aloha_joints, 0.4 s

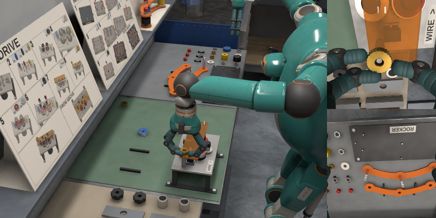R joints 80 91 -37 126 -64 105 150, 321 -295 253, 0 0 -100, -1 100 0, 126, tips 0 -75 146, 12 74 147, -12 74 147. L joints 67 102 -60 102 -78 83 -170, 395 485 127, 0 1 -100, -99 13 0, 18, tips 0 20 129, 12 -24 133, -12 -7 127. Torso joints 475. Base. Camera 216 1522 919, 20 -83 -52, -97 -23 0
[1.170, 1.777, -1.044, 1.772, -1.355, 1.447, -2.960, 0.14, 0.000, 0.020, 0.129, 0.012, -0.024, 0.133, -0.012, -0.007, 0.127, 1.393, 1.596, -0.652, 2.197, -1.117, 1.840, 2.614, 1.00, 0.000, -0.075, 0.146, 0.012, 0.074, 0.147, -0.012, 0.074, 0.147, 0.475, 0.000, 0.000, 0.000]

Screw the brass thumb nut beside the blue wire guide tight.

[1.171, 1.775, -1.043, 1.775, -1.356, 1.448, -2.956, 0.30, 0.000, 0.027, 0.130, 0.012, -0.027, 0.131, -0.012, -0.029, 0.130, 1.393, 1.596, -0.652, 2.197, -1.117, 1.840, 2.615, 1.00, 0.000, -0.075, 0.146, 0.012, 0.074, 0.147, -0.012, 0.074, 0.147, 0.476, 0.000, 0.000, -0.001]
